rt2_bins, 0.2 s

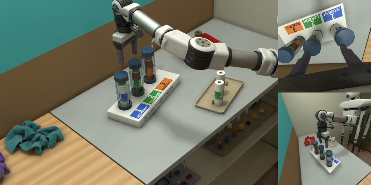R 809 287 1102, 1 0 -100, -17 99 0, 78. Base. Camera -278 1194 1949, 61 -53 -59, -70 -71 -8

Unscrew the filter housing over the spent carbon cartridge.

0 133 106 123 129 128 114 75 128 128 128
